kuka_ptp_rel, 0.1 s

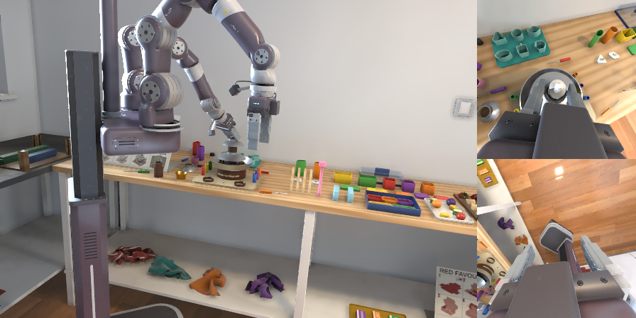R joints 46 -7 37 104 0 45 0, 277 -409 1136, 0 0 -100, -71 -70 0, 94. L joints 4 -7 92 65 -139 18 151, 512 266 1006, 66 25 -71, 34 -94 -2, 45. Torso joints 826. Base. Camera -193 -1256 1337, 42 87 -25, 90 -42 6

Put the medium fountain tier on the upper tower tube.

L: PTP_REL {A1 0.05, A2 0.34, A3 0.50, A4 -0.69, A5 -0.39, A6 0.10, A7 0.36}
L: GRIP(36.8)
